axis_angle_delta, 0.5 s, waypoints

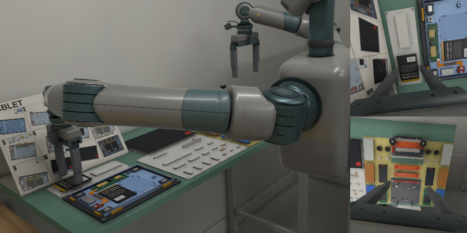R 512 -511 201, 0 0 -100, -25 -97 0, 128. L 720 329 27, 0 0 -100, -98 18 0, 82. Base. Camera -238 1055 548, 57 -77 -29, -82 -57 -8

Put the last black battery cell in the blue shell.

right position: 0.0 0.0 0.0
left position: 0.0 -0.2 -1.1
base: 0.0 0.0 0.0
